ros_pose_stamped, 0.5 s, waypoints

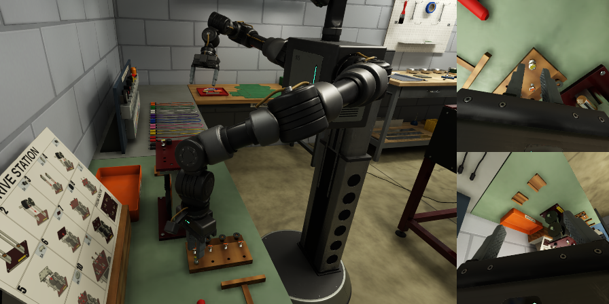R 455 -333 1122, 25 40 -88, -85 53 0, 100. L 591 389 831, 0 0 -100, 49 -87 0, 28. Camera 667 950 1394, -24 -87 -43, -97 24 4
right_pose: {position: {x: 0.4546, y: -0.3334, z: 1.1224}, orientation: {x: -0.468, y: 0.849, z: 0.118, w: 0.213}}
right_gripper: {position: 0.0996}
left_pose: {position: {x: 0.5912, y: 0.3890, z: 0.8308}, orientation: {x: 0.968, y: 0.252, z: 0.000, w: 0.001}}
left_gripper: {position: 0.0281}

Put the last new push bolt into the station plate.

right_pose: {position: {x: 0.4545, y: -0.3333, z: 1.1225}, orientation: {x: -0.468, y: 0.850, z: 0.118, w: 0.213}}
left_pose: {position: {x: 0.5890, y: 0.3881, z: 0.8067}, orientation: {x: 0.967, y: 0.253, z: -0.001, w: 0.001}}
